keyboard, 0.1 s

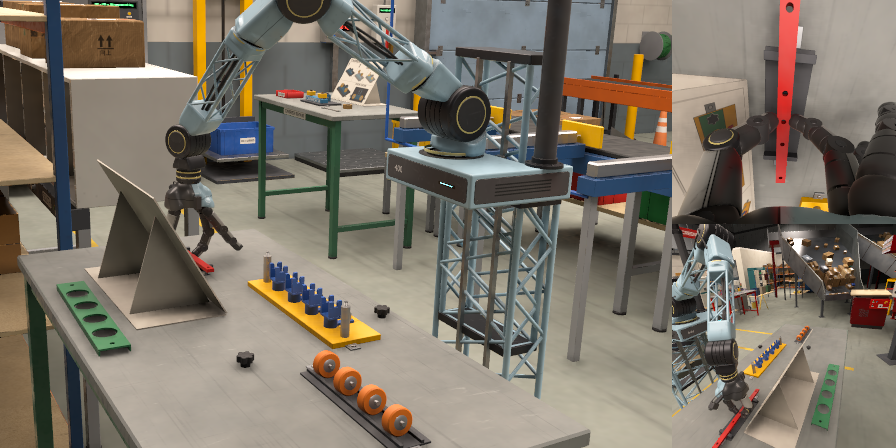R -345 614 1986, -1 100 0, 85 1 52, 12, tips 0 -19 176, 30 121 160, 0 16 178, -30 118 163. Base. Camera 645, 1 26 97, 100 -3 0

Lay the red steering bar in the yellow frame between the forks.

> r8 x12 thumb 0 1 0 index 0 -4 2 middle 0 -1 0 ring 0 -2 1
